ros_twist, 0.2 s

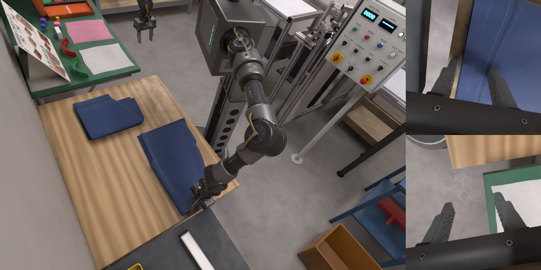R 388 -250 261, 0 0 -100, 92 40 0, 59. L 250 629 18, 5 -12 -99, 37 -92 13, 45. Base. Camera 502 979 1048, -28 -54 -79, -95 24 18

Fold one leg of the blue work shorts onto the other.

right_twist: {linear: {x: 0.000, y: 0.000, z: 0.000}, angular: {x: 0.00, y: 0.00, z: 0.00}}
right_gripper: {position: 0.059}
left_twist: {linear: {x: 0.000, y: -0.002, z: -0.018}, angular: {x: 0.00, y: 0.00, z: 0.00}}
left_gripper: {position: 0.045}
cmd_vel: {linear: {x: 0.000, y: 0.000}, angular: {z: 0.00}}
